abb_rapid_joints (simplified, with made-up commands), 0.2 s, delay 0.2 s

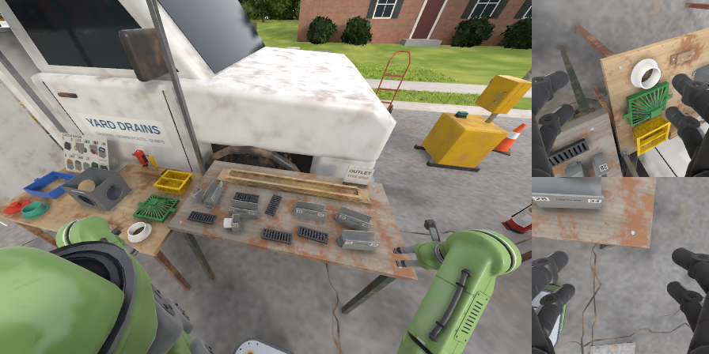R joints 22 -31 80 79 46 -127 99, 486 -362 1102, 41 -16 -90, 18 -95 25, 96, tips 18 -56 146, 18 56 146, -18 56 146, -18 -56 146. L joints 71 -29 74 71 35 -108 -131, 236 637 1032, 15 42 -89, 5 90 44, 95, tips 18 56 146, 18 -56 147, -18 -56 147, -18 56 147. Torso joints 810. Base. Head 17 42. Camera 109 25 1664, 71 22 -67, 30 -95 0
T_ROB_R: MoveAbsJ [22.4,-30.6,79.6,79.0,46.0,-127.3,99.5], v10, fine, tool0;
T_ROB_R: g_MoveTo 95.8;
T_ROB_R: Set_thumb [18.4,-55.8,146.4];
T_ROB_R: Set_index [18.4,56.0,146.4];
T_ROB_R: Set_middle [-18.4,56.0,146.4];
T_ROB_R: Set_ring [-18.4,-55.9,146.4];
T_ROB_L: MoveAbsJ [70.5,-28.9,73.9,70.8,34.8,-108.1,-130.6], v10, fine, tool0;
T_ROB_L: g_MoveTo 95.5;
T_ROB_L: Set_thumb [18.4,55.7,146.5];
T_ROB_L: Set_index [18.4,-55.8,146.8];
T_ROB_L: Set_middle [-18.4,-55.8,146.8];
T_ROB_L: Set_ring [-18.4,55.8,146.8];
Set_torso [810.1];
Set_base [0.0,0.0,0.0];
Set_head [17.4,42.1];

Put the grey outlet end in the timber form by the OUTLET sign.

T_ROB_R: MoveAbsJ [22.4,-30.7,79.7,79.0,46.0,-127.4,99.5], v400, fine, tool0;
T_ROB_R: g_MoveTo 95.5;
T_ROB_R: Set_thumb [18.4,-55.8,147.2];
T_ROB_R: Set_index [18.4,56.0,146.3];
T_ROB_R: Set_middle [-18.4,56.0,146.3];
T_ROB_R: Set_ring [-18.4,-56.4,146.5];
T_ROB_L: MoveAbsJ [70.6,-28.9,73.9,70.8,34.9,-108.1,-130.6], v300, fine, tool0;
T_ROB_L: Set_thumb [18.4,55.8,146.4];
T_ROB_L: Set_index [18.4,-56.1,146.8];
T_ROB_L: Set_middle [-18.4,-56.1,146.8];
T_ROB_L: Set_ring [-18.4,56.1,146.8];
Set_base [106.0,9.6,1.6];
